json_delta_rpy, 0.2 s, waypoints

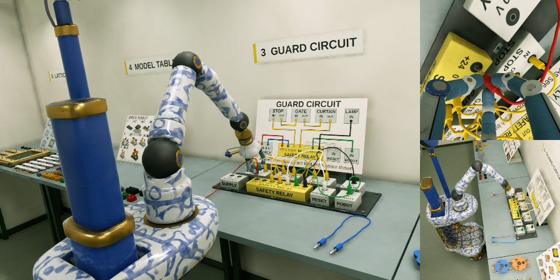R 624 65 837, 43 5 -90, 90 11 43, 14, tips 0 -19 145, 13 3 146, -12 4 146. Base. Camera -554 -710 1322, 74 63 -24, 63 -77 -12

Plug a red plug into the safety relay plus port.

{"arm": {"position": {"x": -5.4, "y": -0.1, "z": -1.2}, "rotation": {"roll": 0.0, "pitch": 0.1, "yaw": 0.0}, "grip": 0.00, "thumb": {"thumb_x": 0.0, "thumb_y": 0.0, "thumb_z": 0.1}, "index": {"index_x": -8.1, "index_y": -1.0, "index_z": -3.2}, "middle": {"middle_x": 8.2, "middle_y": -2.6, "middle_z": -4.2}}, "base": {"forward": 0.0, "left": 0.1, "turn_left": 0.0}}
